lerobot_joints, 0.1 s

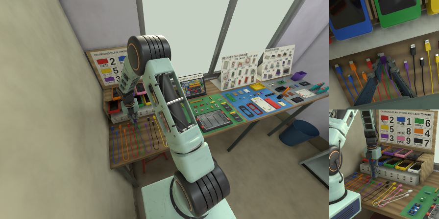R joints -8 46 11 97 -16 35 28, 549 145 43, 7 -1 -100, 1 -100 1, 15. Torso joints 374. Base. Camera -5 110 710, 64 -22 -74, -32 -95 0
{"j1.pos": -8.4, "j2.pos": 45.7, "j3.pos": 10.8, "j4.pos": 97.3, "j5.pos": -16.2, "j6.pos": 34.6, "j7.pos": 28.4, "grip.pos": 11, "t1.pos": 374.2, "forward.pos": 0.0, "left.pos": 0.0, "turn_left.pos": 0.0}

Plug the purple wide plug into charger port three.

{"j1.pos": -12.0, "j2.pos": 46.6, "j3.pos": 10.3, "j4.pos": 94.9, "j5.pos": -15.9, "j6.pos": 35.6, "j7.pos": 31.3, "grip.pos": 5, "t1.pos": 374.2, "forward.pos": 0.0, "left.pos": -0.1, "turn_left.pos": 0.0}
